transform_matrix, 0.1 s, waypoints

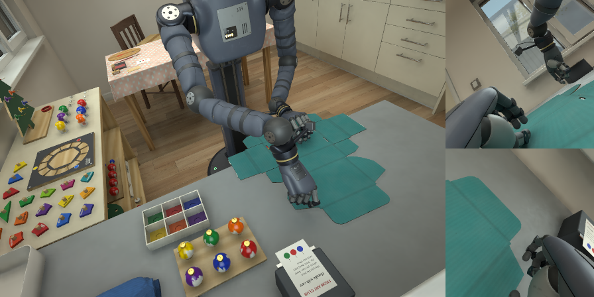R 690 -96 793, -19 -3 -98, 97 16 -19, 32, tips 15 14 109, 15 79 110, 6 43 75, -10 40 66, -21 39 60. L 473 58 784, 82 -6 -57, -56 3 -82, 7, tips 16 -35 124, 21 -58 125, 4 -57 126, -13 -58 122, -28 -60 110. Base. Camera 1078 -374 1410, -74 17 -65, 36 92 -17
right matrix: -0.159 0.969 -0.189 0.690 0.987 0.157 -0.026 -0.096 0.004 -0.190 -0.982 0.793; gripper: 0.032; thumb: 0.015 0.014 0.109; index: 0.015 0.079 0.110; middle: 0.006 0.043 0.075; ring: -0.010 0.040 0.066; little: -0.021 0.039 0.060
left matrix: -0.063 -0.565 0.823 0.473 -0.998 0.027 -0.057 0.058 0.010 -0.825 -0.565 0.784; gripper: 0.007; thumb: 0.016 -0.035 0.124; index: 0.021 -0.058 0.125; middle: 0.004 -0.057 0.126; ring: -0.013 -0.058 0.122; little: -0.028 -0.060 0.110
base: 0.000 0.000 0.000

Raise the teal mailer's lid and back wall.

right matrix: -0.157 0.970 -0.185 0.692 0.988 0.156 -0.025 -0.096 0.005 -0.187 -0.982 0.791; middle: 0.006 0.043 0.074; ring: -0.010 0.041 0.066; little: -0.021 0.039 0.059
left matrix: -0.066 -0.582 0.810 0.479 -0.998 0.038 -0.054 0.059 0.000 -0.812 -0.583 0.773; gripper: 0.036; thumb: 0.015 -0.006 0.126
base: 0.000 0.000 -0.001
